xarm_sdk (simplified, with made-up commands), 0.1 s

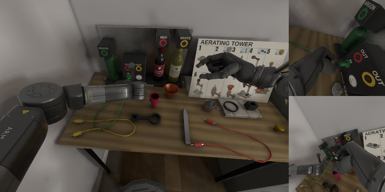R 421 -247 1110, 20 89 -41, 96 -9 26, 17, tips 15 24 124, 15 69 125, 6 44 74, -10 40 66, -22 39 59. L 645 22 893, 83 -25 -50, -17 -96 20, 0, tips 11 -40 123, 17 -51 126, 7 -44 64, -10 -41 57, -21 -41 52. Base. Head -7 44. Camera 103 -11 1351, 67 -8 -73, -12 -99 1
right.set_servo_cartesian([421.2, -247.1, 1109.8, 147.5, -61.2, 113.7])
right.set_gripper_position(152)
right.move_thumb(14.7, 24.0, 124.2)
right.move_index(15.1, 68.8, 125.2)
right.move_middle(6.1, 43.7, 74.1)
right.move_ring(-10.1, 40.0, 65.9)
right.move_little(-21.7, 39.3, 59.4)
left.set_servo_cartesian([645.3, 22.1, 893.2, 157.7, -57.4, 8.9])
left.set_gripper_position(0)
left.move_thumb(10.7, -40.3, 123.3)
left.move_index(16.7, -51.1, 125.5)
left.move_middle(6.6, -44.2, 63.6)
left.move_ring(-9.7, -40.6, 57.2)
left.move_little(-21.5, -41.0, 51.6)
base.move(0.0, 0.0, 0.0)
head.move(-6.7, 43.6)

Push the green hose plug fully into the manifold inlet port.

right.set_servo_cartesian([421.4, -247.5, 1109.5, 147.8, -61.3, 113.5])
right.set_gripper_position(153)
right.move_thumb(14.8, 23.8, 124.2)
right.move_index(14.9, 69.1, 125.2)
right.move_middle(6.0, 43.4, 74.7)
right.move_ring(-10.1, 40.1, 66.5)
right.move_little(-21.4, 39.3, 59.5)
left.set_servo_cartesian([656.9, 19.4, 896.7, 157.2, -57.9, 9.3])
left.move_thumb(17.1, -58.9, 116.1)
left.move_index(20.6, -29.1, 115.7)
left.move_middle(6.6, -44.7, 62.9)
left.move_ring(-9.8, -41.0, 56.8)
left.move_little(-21.4, -41.9, 50.7)
